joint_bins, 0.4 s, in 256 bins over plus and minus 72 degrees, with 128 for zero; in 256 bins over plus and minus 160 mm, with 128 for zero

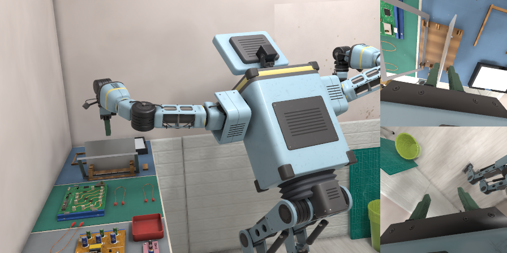R joints 93 135 -36 133 -53 97 142, 197 -471 1027, 0 0 -100, -74 68 0, 67. L joints 154 83 -102 72 -92 109 -117, 419 670 964, 0 0 -100, 97 -26 0, 23. Torso joints 313. Base. Camera -1377 1008 1411, 90 -37 -24, -39 -92 -6

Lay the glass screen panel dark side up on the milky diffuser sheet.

128 128 128 128 128 128 128 156 126 129 128 129 128 126 128 36 128 128 128 128
